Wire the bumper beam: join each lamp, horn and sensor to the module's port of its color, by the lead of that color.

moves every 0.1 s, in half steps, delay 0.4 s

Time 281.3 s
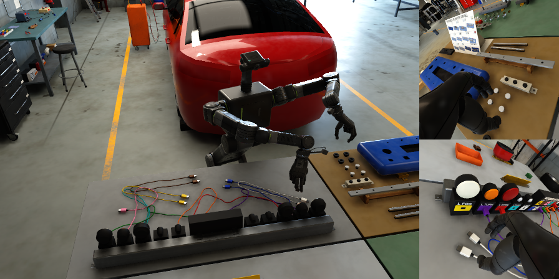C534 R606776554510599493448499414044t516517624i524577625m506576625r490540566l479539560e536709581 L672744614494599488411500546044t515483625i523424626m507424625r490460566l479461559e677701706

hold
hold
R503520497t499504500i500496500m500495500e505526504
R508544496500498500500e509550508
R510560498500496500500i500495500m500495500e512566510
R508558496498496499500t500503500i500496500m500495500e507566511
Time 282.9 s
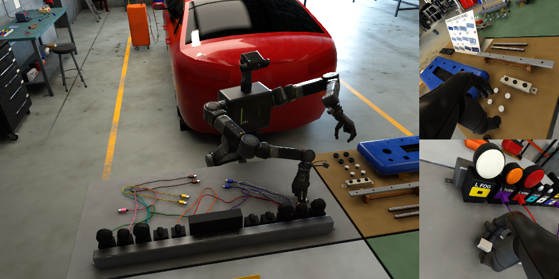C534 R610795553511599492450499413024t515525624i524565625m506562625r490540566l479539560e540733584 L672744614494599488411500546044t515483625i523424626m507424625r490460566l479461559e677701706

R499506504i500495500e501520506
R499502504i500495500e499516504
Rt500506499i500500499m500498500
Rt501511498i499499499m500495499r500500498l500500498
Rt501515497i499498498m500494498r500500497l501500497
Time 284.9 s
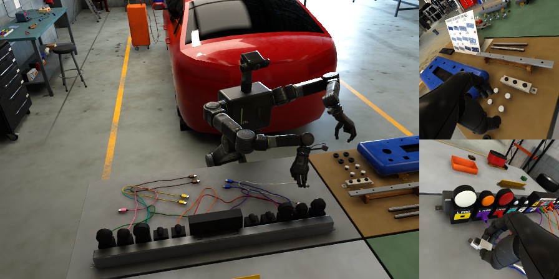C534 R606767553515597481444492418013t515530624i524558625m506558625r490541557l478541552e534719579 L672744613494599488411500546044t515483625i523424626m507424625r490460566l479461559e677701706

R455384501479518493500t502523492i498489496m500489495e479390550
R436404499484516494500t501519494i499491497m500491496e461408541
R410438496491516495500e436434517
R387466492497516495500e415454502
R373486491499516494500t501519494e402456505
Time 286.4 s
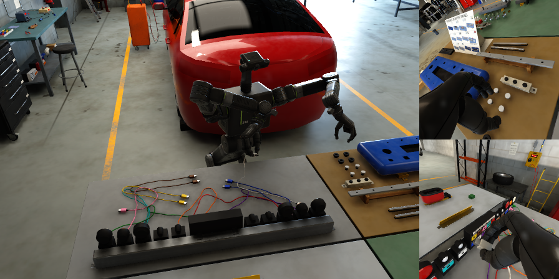C534 R538718549512585448413484453012t515530624i523557625m507557625r490543556l478542551e480662594 L672744614494599488411500546044t515483625i523424626m507424625r490460566l479461559e677702706

R466608456523518504500
R477620452526518503500t502520494i499491497m500491496
R479624454527518502500t502520493
R477624455527516502500t502523492i498490496m500489495e521570450
R477618455524516499500t502526491i497488495m499488494e520574454
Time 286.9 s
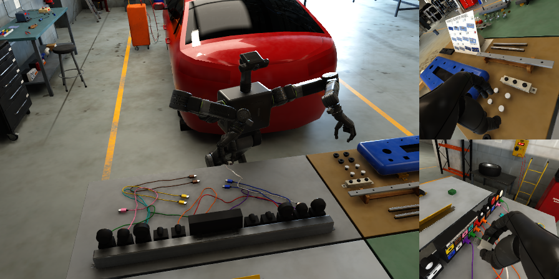C534 R512729544508588454407490465012t515530624i523557625m506557625r490543556l478542551e459672594 L671744614494599488411500546044t515483625i523424626m507424625r490460566l479461559e677702706

R479618454524516499500t502527490m499487493e516584459
R484608453520512498500e525578464
R490594453513510500500e531572469
R495574452507506501500e532562474
R500554459502504501500e529548480
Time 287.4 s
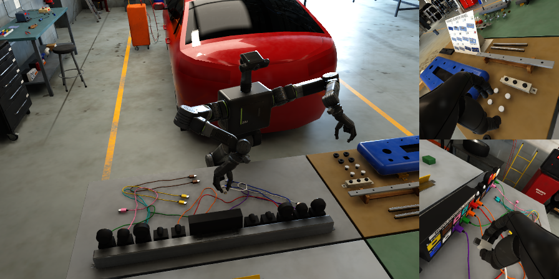C534 R506761533501597475403495478013t515530624i524557625m507557625r490543556l478542551e465689581 L672744613494599488411500546044t515483625i523424626m507424625r490460566l479461559e677701706

R502532466
R502516478
R500502490t502523492i498489496m499489495
Rt501519494i499492497m499491496
R499498502
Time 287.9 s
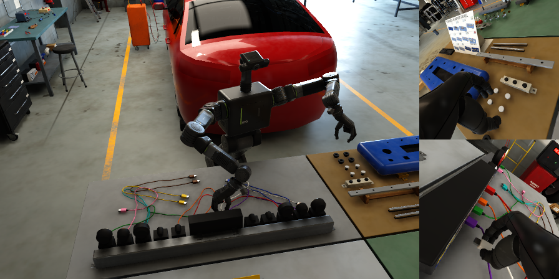C534 R504785521499599487401497486012t515530624i523557625m507557625r490543556l478542551e472706573 L672744613494599488411500546044t515483625i523424626m507424625r490460566l479461559e677701706

hold
hold
hold
hold
R500498503
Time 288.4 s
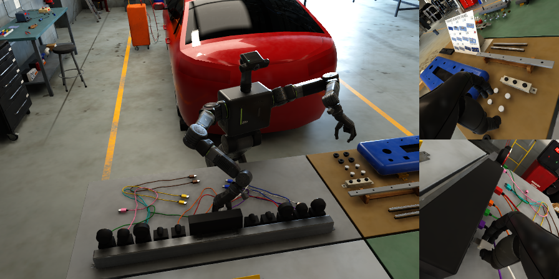C534 R504787518498599486401497486013t515530624i524558625m507558625r490543556l478542551e475708573 L672744613494599488411500546044t515483625i523424626m507424625r490460566l479461559e677701706

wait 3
R499498494500498500500
R499498489500496500500
R500500482501494498500
R498500477501492498500
R499500479
R501498483
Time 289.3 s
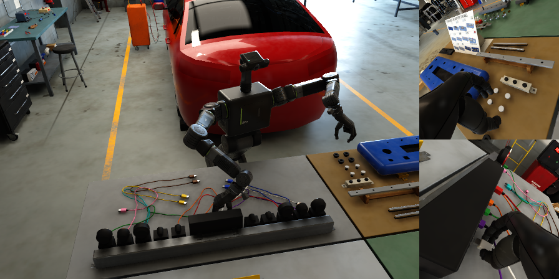C534 R505787517499599486401497486013t515530624i524558625m507557625r490543556l478542551e475708572 L672744613494599488411500546044t515483625i523424626m507424625r490460566l479461559e677701706

R502498488
R502498491
Rt502522493i498490496m499489494
Rt503524492i498489496m499488494
Rt503527490i498488495m499486493
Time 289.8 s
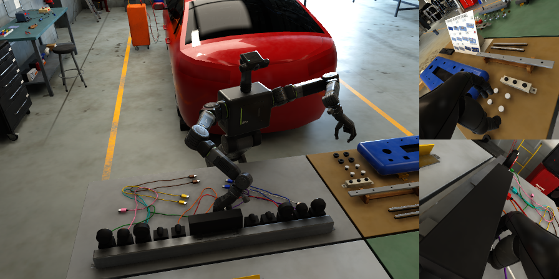C534 R505788512500599487402497482013t515530624i524558625m507557625r490543556l478542551e477709572 L672744613494599488411500546044t515483625i523424626m507424625r490460566l479461559e677701706

hold
hold
hold
R502498494496500499500
R504498493493500499500
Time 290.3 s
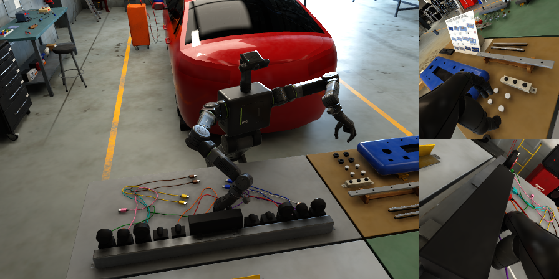C534 R505788512499599487402497482012t515530624i523557625m507557625r490543556l478542551e478710572 L672744614494599488411500546044t515483625i523424626m507424625r490460566l479461559e677701706

R505498491496498499500
R505496491500498500500
R505496494501500498500
R503496500501500498500t504527490m497486493
hold
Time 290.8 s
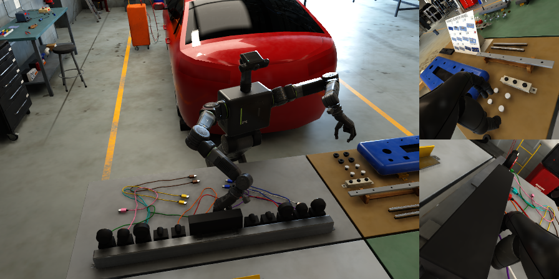C534 R505788512499599486402497482012t515530624i524557625m508557625r490543556l478542551e478710572 L672744614494599488411500546044t515483625i523424626m507424625r490460566l479461559e677701706

hold
hold
Rt503520493i498491497m500490495
Rt501507498i499497499m500497498
Rt500499500i500501500m500501500
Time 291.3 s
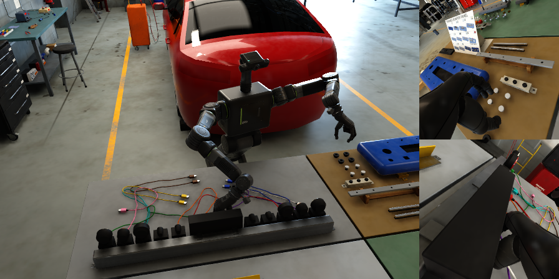C534 R505788511499599487402497482012t515530624i524557625m506557625r490543556l478542551e478710572 L672744614494599488411500546044t515483625i523424626m507424625r490460566l479461559e677701706

R500498500500500500500t500499500m500501500
R500498500t500498500i500502500m500502500
Rt500498500i500502500m500502500
Rt500496500i500506500m500507500r500499501l500499501
Rt500498500m500508500r500497503
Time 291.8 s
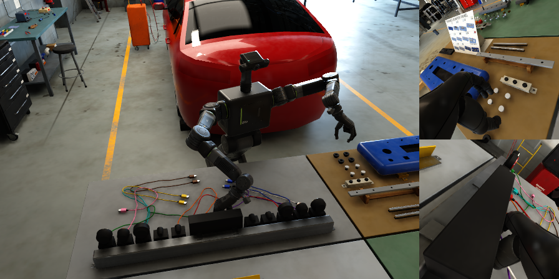C534 R505788511500599487402497482015t515529624i523559625m506558625r490543556l478542551e478710572 L672744614494599488411500546044t515483625i523424626m507424625r490460566l479461559e677701706

Rt500501500m500508500r500498506l501498505
Rm501508501r500499504l501499504
Rr500500503l501499506
Rm501506502r500500502
Rm500505502r500500502l500499504
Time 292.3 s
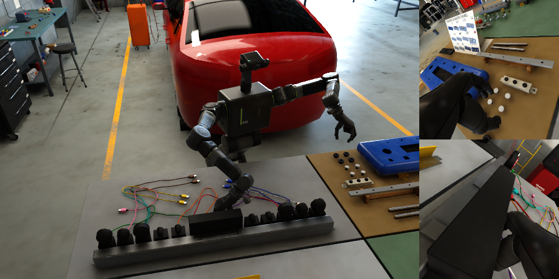C534 R506788511499599487402497482023t515525624i524564625m506562624r490541557l478541551e478710571 L672744613494599488411500546044t515483625i523424626m507424625r490460566l479461559e677701706

Rr500500502l500500502
R496500502r500500502
R495502509m500503501r500500502
R495502519m500502501r500500502
R494502532500502497500m500501501
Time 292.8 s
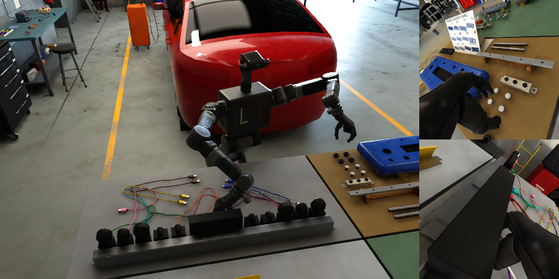C534 R506787511499599487402497482025t515527624i524566625m507567625r490540563l478539559e478710571 L672744614494599488411500546044t515483625i523424626m507424625r490460566l479461559e677701706

R495500537500504497500m500499500
R498498537500504497500m500497499
R499498530m500497499
R499498517m500497499
hold
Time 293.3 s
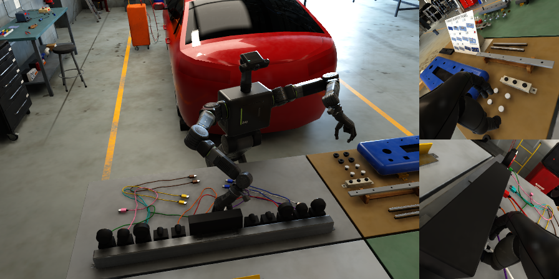C534 R505788515500599486402498483026t515527624i524566625m506570626r490540566l478539560e476709572 L672744613494599488411500546044t515483625i523424626m507424625r490460566l479461559e677701706

hold
R498498499t500503500i500497500m500497500
R498500499t500505500i500495500m500495500
R498500499t500505500i500495500
R498500499t500505500i500494500m500495500
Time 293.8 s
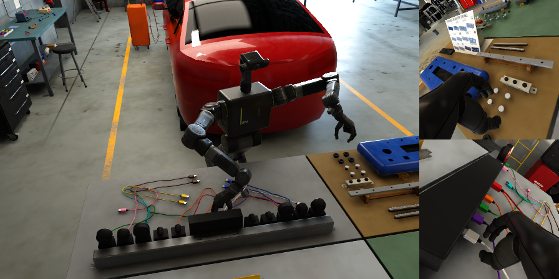C534 R505788520501599486401498484024t515527624i524566625m506566625r490540566l478539560e473708573 L672744613494599488411500546044t515483625i523424626m507424625r490460566l479461559e677701706

R500500497t500505500i500494500m500495500
Rt500504500i500494500m500495500
R500498497t500505500i500494500m500495500
R498498496t500505500i500494500m500495500
R499498489t500505500i500499499m500495500
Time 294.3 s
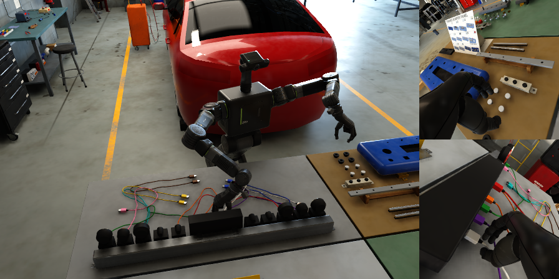C534 R505788519500599487401498484010t515534625i524558626m506559625r490540566l478539560e473709573 L672744613494599488411500546044t515483625i523424626m507424625r490460566l479461559e677701706

R501496483t500507500m500495500
R504494480498502499500t501509499m500495500
R506494477m500494499
R508494475t504518493i499491497m499492495r500500499l500500499
R506494477t506532485i497484494m498485491r500500497l501500497
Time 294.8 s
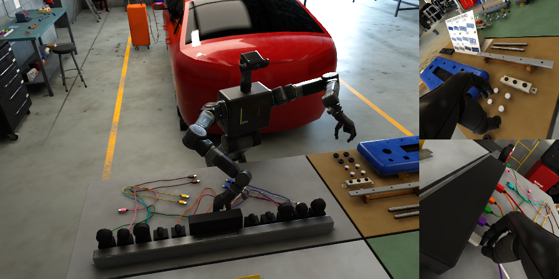C534 R505788518500599487401498484002t513537625i524554626m506553626r490540566l478539560e474709573 L672744614494599488411500546044t515483625i523424626m507424625r490460566l479461559e677701706

Rt508543476i495478490m497480486
R505498488r500500497
R503498497r500500497l501500498
R502498501m498480488l500500498
R502498501t508540477r500500497l500500498
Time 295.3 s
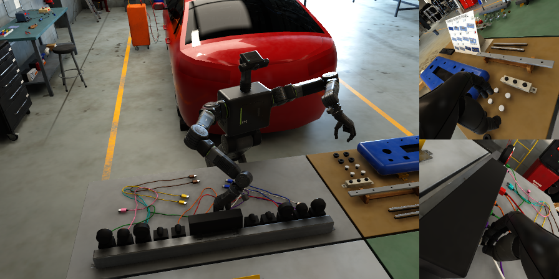C534 R505788516500599488401498486000t512539625i523554626m506553626r490540564l479539558e476710572 L671744614494599488411500546044t515483625i523424626m507424625r490460566l479461559e677701706

Rr500500497l500500498
Rl500501498
Rr500501498l500501498
Rr500501498l500501498
Rt508535481i495484492m499484490r500501499l500500499
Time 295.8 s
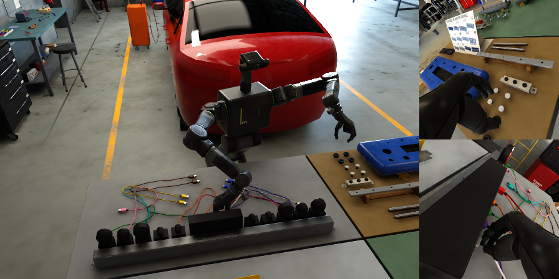C534 R504788517500599487401498486000t512540625i525554626m506552626r490540560l479539555e475709572 L672744613494599488411500546044t515483625i523424626m507424625r490460566l479461559e677701706

Rt505514493i499499498m500500496r500500502l500500502
Rt504487499i501515500m501518499r500499506l500499503
Rt504477500i501521500m501524500l501499507
R498498499500498500500t503473500i500522500m500525501
Rt500483501m500512501r500500502
Rt500495500i499504500m500503500r500500502
Ri500499500m500498500
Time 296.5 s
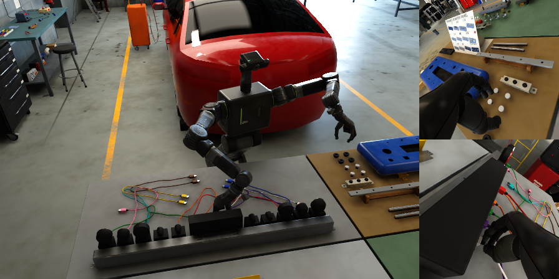C534 R505788517501599487401499485002t513540623i524557625m506556623r490540560l478540554e475709572 L672744613494599488411500546044t515483625i523424626m507424625r490460566l479461559e677701706

Rr500500502
Ri500499500m500499500
hold
R499496502r499501500
R496488505
R497472510
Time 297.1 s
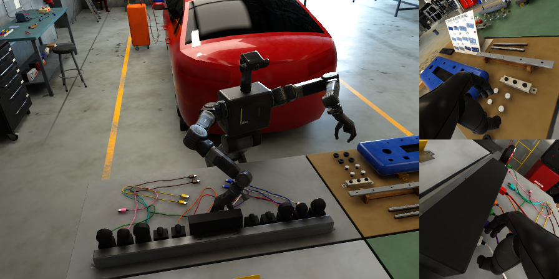C534 R505788516501599487401499484045t515517624i524576625m506576625r491539566l479539559e475709572 L672744613494599488411500546044t515483625i523424626m507424625r490460566l479461559e677701706

R495452522500502500500
R496430536500504500500e474458515
R496426549500512500500
R501436558500524500500
R506458562500538500500
R510480563500550500500
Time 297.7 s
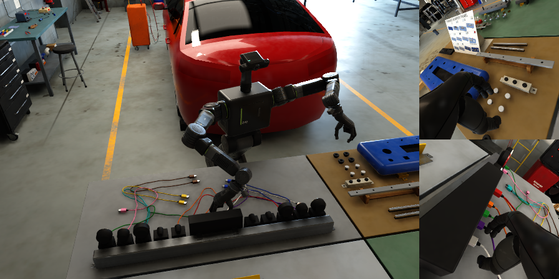C534 R505783518501599487401499485045t515517624i524576625m506576625r490540566l479539559e472706573 L672744613494599488411500546044t515483625i523424626m507424625r490460566l479461559e677701706

R514494561502556501500
R514498561502558501500
R514498561501558498500e517496496
R514498561501558498500e516482500
R514498561500560500500e510488500
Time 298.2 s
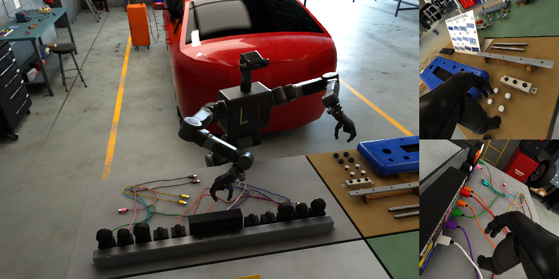C534 R506769534497599486401499516045t515517624i524576625m506576625r490540566l479539559e470700575 L672744614494599488411500546044t515483625i523424626m507424625r490460566l479461559e677701706

R513500563502560501500
R513500563501558498500
R513500560501558498500
R513502560501558498500
R513506560501558498500
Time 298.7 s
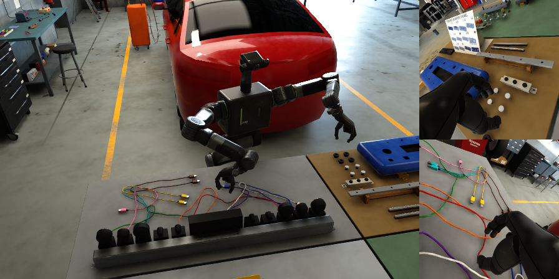C534 R509769549491599489419499558045t515517624i524576625m506576625r490540566l479539559e473698575 L672744614494599488411500546044t515483625i523424626m507424625r490460566l479461559e677702706

R513514563501558498500
R514524561500558500500
R513532560500558500500
R511536556501554498500
R507532548501544498500
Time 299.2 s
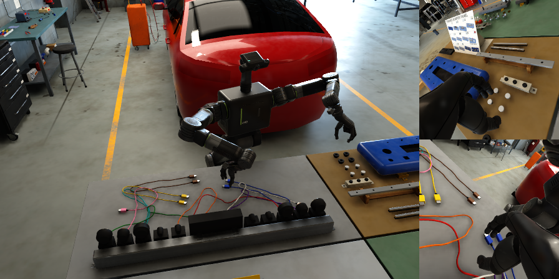C534 R513770565487599495459499591045t515517624i524576625m506576625r490540566l479539559e468700576 L672744613494599488411500546044t515483625i523424626m507424625r490460566l479461559e677702706

R506522534501532498500
R502512520500520500500
R501504508
hold
hold
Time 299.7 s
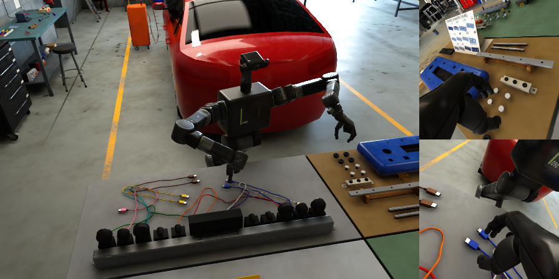C534 R516778579486599502506499600045t515517624i524576625m506576625r490540566l479539559e459705579 L672744614494599488411500546044t515483625i523424626m507424625r490460566l479461559e677702706

hold
hold
hold
R498500499
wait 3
R492522504t500505500i500495500m500496500
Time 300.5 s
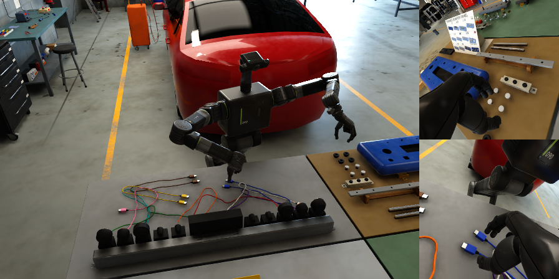C534 R517779582486599503515499599045t515517624i524576625m506576625r490540566l479539559e457706580 L672744614494599488411500546044t515483625i523424626m507424625r490460566l479461559e677702706

R483544504
R481558505500498500500i500495500m500496500
R485558503t500504500i500495500m500496500
R490548502i500495500m500496500
R496534502t500504500i500495500m500496500
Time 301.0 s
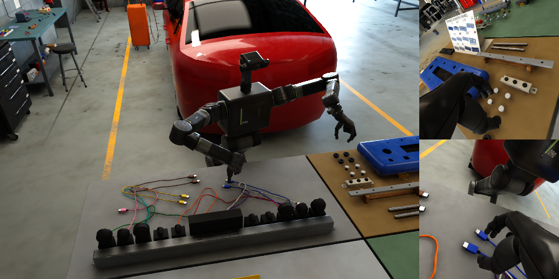C534 R516783582486599503515499599040t515519624i524574625m506575625r490540566l479539559e457707580 L672744614494599488411500546044t515483625i523424626m507424625r490460566l479461559e677702706

R500516500t500504500i500495500m500496500
Rt500504500i500495500m500496500
Rt500504500i500495500m500496500
Rt499504500i500495500m500496501
R500502500t499504500i500495500m500496501
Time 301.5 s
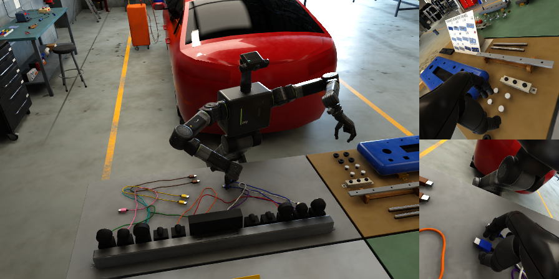C534 R514795583486599503514498599028t515524624i524566625m506568625r490540566l479539559e457712579 L672744614494599488411500546044t515483625i523424626m507424625r490460566l479461559e677702706

R500504500t500504500i500495500m500496501
R500508500t500499500i500500499m500495500
R500512500t500503499i499498499m499500500
R499508502t501508498i499496499m499499499r500500499l500500499
R498502499t501514496i499494498m499499499r500500497l500500497
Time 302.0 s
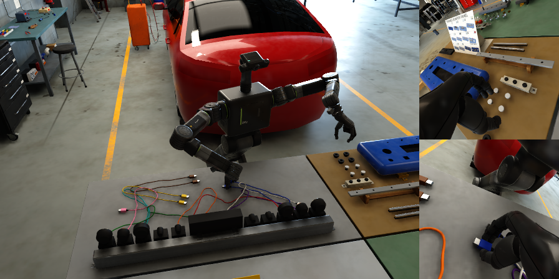C534 R514795583486599503514498599016t515529625i524560626m507561625r490540566l479539559e457713579 L672744614494599488411500546044t515483625i523424626m507424625r490460566l479461559e677702706

Rt501514496m500498499
Rr500500497
Rt501512497i499494498m500497499r500500497l501501498
R499500502l501501498
Rr500500497l501501498
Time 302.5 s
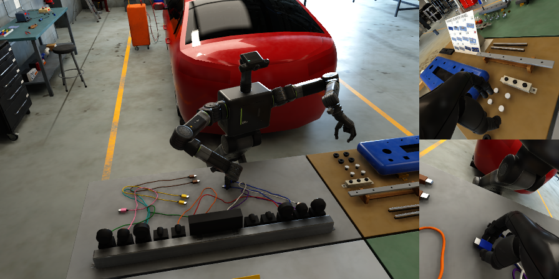C534 R514795583487599503514499599014t515530624i524558625m506559624r490540564l479540558e457713579 L672744614494599488411500546044t515483625i523424626m507424625r490460566l479461559e677702706

R499496502t502518494i498490497m500494498r500501497l500500498
R499490502t503526490i497486495m499490496l500500498
R498474499t503526490r500501498l500500498e497482503
R498452499500496500500t502519494i498489496m499492497r500501498l500501498
R498436496500488500500t502518494m500493497
R499428492500474500500
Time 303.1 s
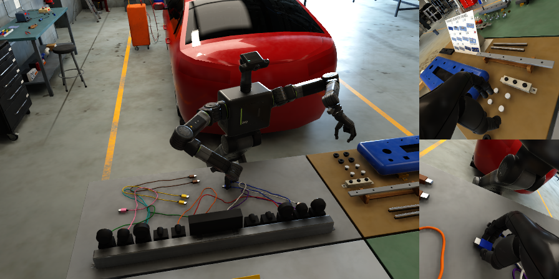C534 R514795583486599503514499599014t515531624i524559625m506560624r490540560l479541554e457713579 L672744614494599488411500546044t515483625i523424626m507424625r490460566l479461559e677702706

R500426484500460500500r500501499l500501499
R501428480500450500500t503520494
R500436474500446500500t503522492i498487495m499491496r500501499
R500446469502444501500t503525491i498486495m499490496
R499462460502444501500t503526490i498485494m499489495e540476489
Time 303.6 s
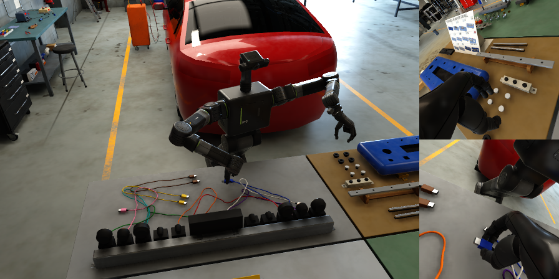C534 R513783581486599502505499600013t514531624i523558625m506559625r490542557l478541552e457707580 L672744614494599488411500546044t515483625i523424626m507424625r490460566l479461559e677701706

R499476448500442500500t503522492i498487495m500491496e540480489
R499488439500442500500t503518494i498490496m500493497
R498496433500442500500t503519494i497489496m500492497
R498500433499442502500t503522492i497488495m499491496e532490493
R498500433499442502500t503525491i497486495m499490496e531478497
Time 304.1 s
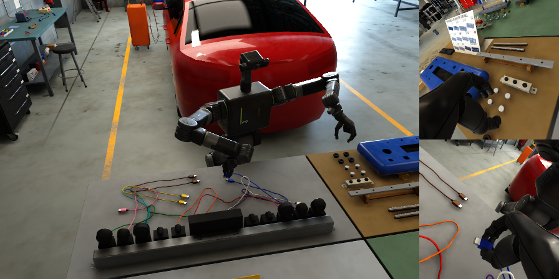C534 R514768574487599496458498591013t514531624i524558625m506559625r490543556l478542551e465700577 L672744614494599488411500546044t515483625i523424626m507424625r490460566l479461559e677701706

R496500432498442499500t504526490i498485494m499489495e527478499
R496502432498442499500
R498510431498442499500
R501522430500442500500
R502534432500444500500
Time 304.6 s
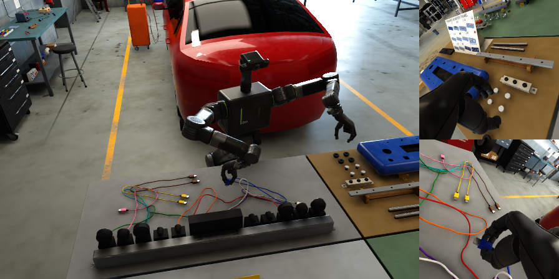C534 R514767556491599490418498557013t514531624i523558625m506559625r490543556l478542551e474697575 L672744613494599488411500546044t515483625i523424626m507424625r490460566l479461559e677701706

R504544433498448499500
R504552436498458499500
R503558440500472497500
R504556449501486496500
R503550456
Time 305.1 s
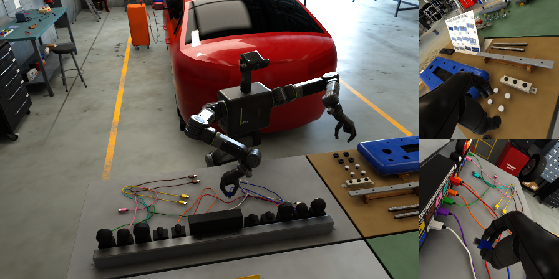C534 R514771538497599488400498509012t514531624i524558625m506559625r490543556l478542551e477697574 L672744614494599488411500546044t515483625i523424626m507424625r490460566l479461559e677701706

R501536467
R501518480
R499506492t503522492i497487495m499491496
Rt503518494i497489496m500493497
R499498502
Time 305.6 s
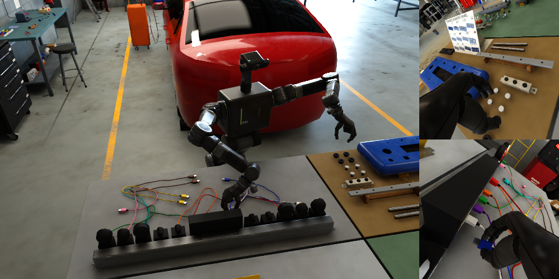C534 R516785523501599488401500487012t514531624i524558625m506559625r490543556l478542551e481705572 L672744613494599488411500546044t515483625i523424626m507424625r490460566l479461559e677701706

hold
hold
R498498496500500497500
R497500487
R497500479498500496500
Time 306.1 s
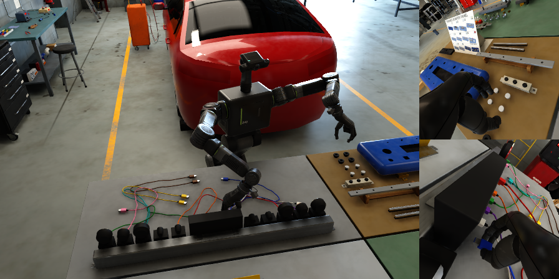C534 R516787520502599488401500487013t515531624i523558626m507559625r490543556l478542551e483707571 L672744614494599488411500546044t515483625i523424626m507424625r490460566l479461559e677701707

R498500477498498496500
R499498479
R501498483
R502498488
R502498491t503519494i498487495
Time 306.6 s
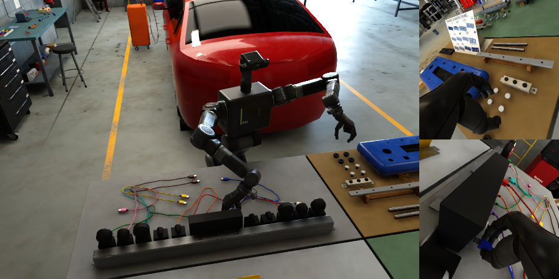C534 R516788517503599487401502487013t515531624i523558626m507559625r490543556l478542551e483708571 L672744613494599488411500546044t515483625i523424626m507424625r490460566l479461559e677701706

Rt504522492i498486494m499492496
Rt504524491i498485493m499490495
Rt505526490i497484493
hold
Ri497485494m499490496
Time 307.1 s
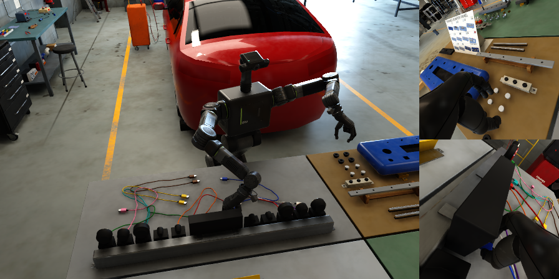C534 R516788514504599487401502486013t514531624i523558626m507559625r490543556l478542551e485709570 L672744614494599488411500546044t515483625i523424626m507424625r490460566l479461559e677701706

hold
R501498496
R502498494496500499500
R504498493
R504498493498500499500
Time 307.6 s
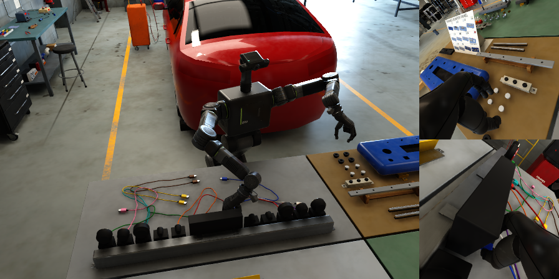C534 R516788513504599487401502486012t514531624i522558625m506559624r490543556l478542551e485709570 L672744614494599488411500546044t515483625i523424626m507424625r490460566l479461559e677701706

R501498496501500498500
R501498498
R500498500501498498500
hold
hold
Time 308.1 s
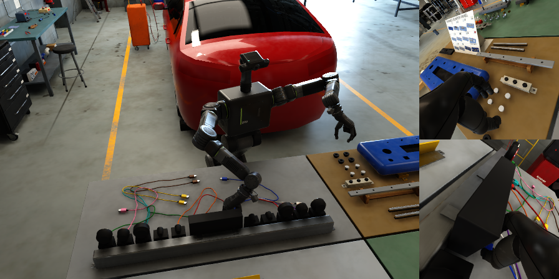C534 R516788513504599486401502487012t514531624i522558625m506559625r490543556l478542551e486709570 L672744614494599488411500546044t515483625i523424626m507424625r490460566l479461559e677701706

Rt504524491m500491496
Rt502512496i499492497m500496498
Rt500499500i500501500m499500500
Rm500501500
Rt500499500i500502500m500502500
Rt500499500i500502500m500502500
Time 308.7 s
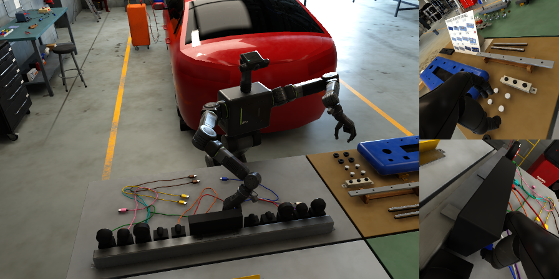C534 R516788513505599487401503486013t514531624i522558625m506559625r490543556l478542551e485709570 L672744614494599488411500546044t515483625i523424626m507424625r490460566l479461559e677701706

Rt500497500i500503500m500504500
Rt500497500i500503500m500505500
Rt500498500m500505500
Rm500505501
Rm500505501
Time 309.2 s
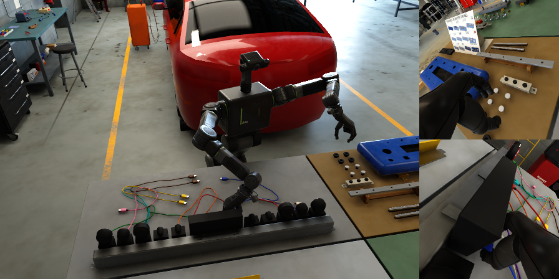C534 R517788513505599487401503486018t514529624i522562625m506561625r490543556l478542551e485709570 L672744613494599488411500546044t515483625i523424626m507424625r490460566l479461559e677701706

R495500506
R493500515500500503500m501505502
R494500526499500504500
R496498536499498504500i500501500r500500501l500500501
R496498536499498504500t501501500m500499500r500500503l501498503
R497498532499498504500i501501500r500499504l501498506
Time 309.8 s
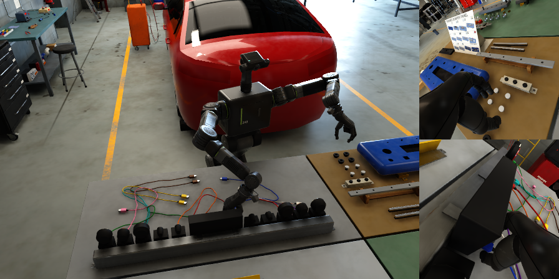C534 R517788513505599487401503486023t514526624i523564625m505564624r490543556l478542551e485709570 L672744613494599488411500546044t515483625i523424626m507424625r490460566l479461559e677701706

R498498522i501501500r500498507l500499503
Rr500499504l501498503
Rr499501503l501498503
Rr500500502
Rr500500502l500500502
